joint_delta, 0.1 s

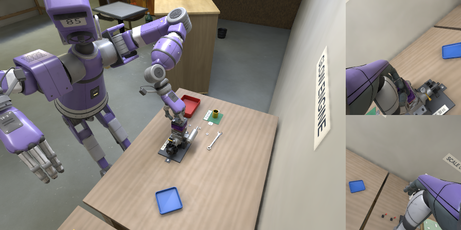R joints 29 113 19 105 106 -71 23, 447 -381 386, 0 0 -100, 100 0 0, 96, tips 15 -12 123, 21 106 124, 4 106 125, -13 107 122. L joints 144 35 -123 126 62 -67 102, 476 90 160, -1 0 -100, -100 -7 1, 4, tips 17 -33 106, 18 -61 108, 6 -44 73, -10 -40 65. Torso joints 442. Base. Camera 876 -425 796, -46 58 -68, 79 61 -1

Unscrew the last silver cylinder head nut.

L513582469490512696193500t500500500i500500500m500500501r500500500 B500500500
